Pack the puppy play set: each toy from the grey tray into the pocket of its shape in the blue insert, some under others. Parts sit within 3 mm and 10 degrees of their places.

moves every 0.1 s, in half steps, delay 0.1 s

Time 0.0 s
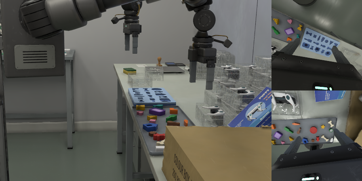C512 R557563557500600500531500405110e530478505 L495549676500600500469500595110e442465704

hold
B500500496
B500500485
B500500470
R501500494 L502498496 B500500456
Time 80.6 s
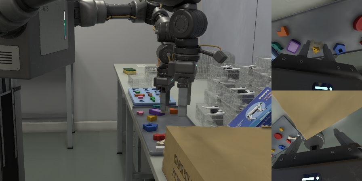C512 R534563481500600500479500402110e484478449 L529596610500600500471500404044e518502665

L450502634501470502500
L452500634501472502500
L452500634501472502500
L453500631500472500500
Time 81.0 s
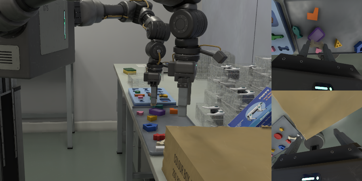C512 R534563481500600500479500402110e484478449 L519596638500600500491500400044e500504690

L455500623500474500500
L460502608500476500500
L467506590502480499500
L477510564503486501500
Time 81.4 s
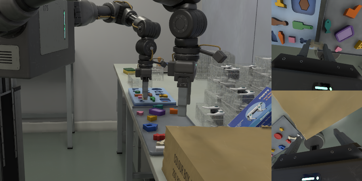C512 R534563481500600500479500402110e484478449 L511597660500600499508499400044e478506706

L486514542501492502500
L494514520
L497514507500498500500
L498510501
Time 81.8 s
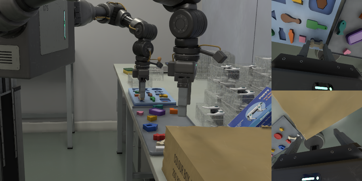C512 R534563481500600500479500402110e484478449 L509600666499600500512500401044e473507708

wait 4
L500500500
hold
hold
hold
L500502500
L502504499500502500500
L503508501
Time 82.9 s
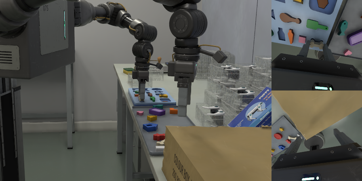C512 R534563481500600500479500402110e484478449 L509601666500600500512500401044e473507708

L500508500
L498508501
L499506498
L500506500
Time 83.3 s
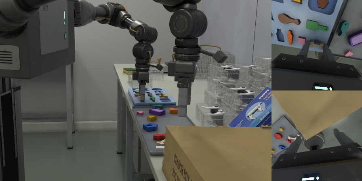C512 R534563481500600500479500402110e484478449 L509602666500600500512500401044e474508708

L500508500
L500506500500500500510
L500502500500500500505
L500500500
